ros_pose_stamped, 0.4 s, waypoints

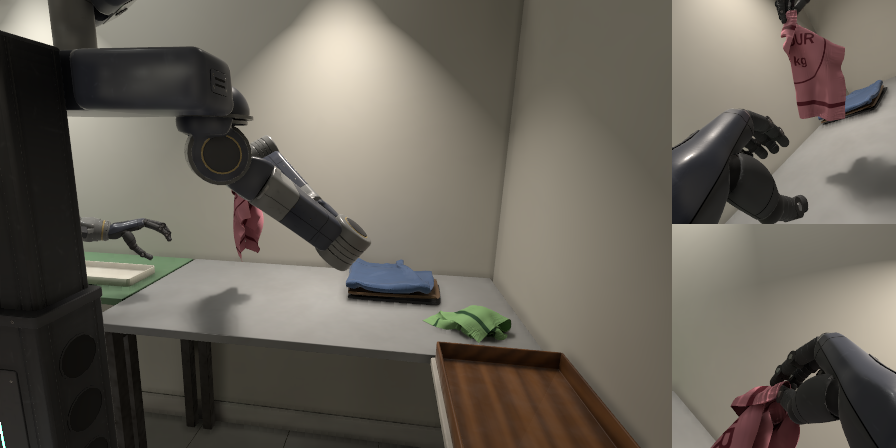R 508 -82 1172, 61 35 -71, 61 35 71, 0, tips 16 49 121, 24 57 126, 4 55 125, -12 51 122, -28 52 110. L 450 171 950, 32 -61 -73, -50 55 -67, 59, tips 15 -10 125, 21 -84 126, 4 -84 125, -13 -84 122, -28 -87 110. Base. Camera -549 -515 1259, 97 14 -21, 15 -99 2
right_pose: {position: {x: 0.5076, y: -0.0817, z: 1.1718}, orientation: {x: 0.462, y: 0.800, z: 0.331, w: 0.193}}
right_gripper: {position: 0.0000}
right_thumb: {thumb_x: 0.0162, thumb_y: 0.0487, thumb_z: 0.1209}
right_index: {index_x: 0.0240, index_y: 0.0572, index_z: 0.1255}
right_middle: {middle_x: 0.0044, middle_y: 0.0548, middle_z: 0.1249}
right_ring: {ring_x: -0.0124, ring_y: 0.0508, ring_z: 0.1216}
right_little: {little_x: -0.0278, little_y: 0.0521, little_z: 0.1096}
left_pose: {position: {x: 0.4497, y: 0.1713, z: 0.9502}, orientation: {x: -0.307, y: 0.878, z: -0.363, w: 0.053}}
left_gripper: {position: 0.0592}
left_thumb: {thumb_x: 0.0147, thumb_y: -0.0099, thumb_z: 0.1246}
left_index: {index_x: 0.0211, index_y: -0.0839, index_z: 0.1257}
left_middle: {middle_x: 0.0038, middle_y: -0.0842, middle_z: 0.1254}
left_ring: {ring_x: -0.0130, ring_y: -0.0845, ring_z: 0.1215}
left_little: {little_x: -0.0279, little_y: -0.0867, little_z: 0.1095}
base: {forward: 0.0000, left: 0.0000, turn_left: 0.000}

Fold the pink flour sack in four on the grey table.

right_pose: {position: {x: 0.5072, y: -0.0827, z: 1.1720}, orientation: {x: 0.462, y: 0.800, z: 0.332, w: 0.193}}
right_thumb: {thumb_x: 0.0202, thumb_y: 0.0748, thumb_z: 0.1052}
right_index: {index_x: 0.0196, index_y: 0.0373, index_z: 0.1167}
right_middle: {middle_x: 0.0042, middle_y: 0.0454, middle_z: 0.1198}
right_ring: {ring_x: -0.0124, ring_y: 0.0516, ring_z: 0.1217}
right_little: {little_x: -0.0277, little_y: 0.0521, little_z: 0.1096}
left_pose: {position: {x: 0.4494, y: 0.1704, z: 0.9506}, orientation: {x: -0.307, y: 0.878, z: -0.363, w: 0.053}}
left_gripper: {position: 0.0594}
left_thumb: {thumb_x: 0.0148, thumb_y: -0.0103, thumb_z: 0.1246}
left_index: {index_x: 0.0211, index_y: -0.0833, index_z: 0.1257}
left_middle: {middle_x: 0.0038, middle_y: -0.0848, middle_z: 0.1255}
left_ring: {ring_x: -0.0130, ring_y: -0.0846, ring_z: 0.1216}
left_little: {little_x: -0.0276, little_y: -0.0860, little_z: 0.1095}
base: {forward: 0.0000, left: 0.0002, turn_left: 0.000}
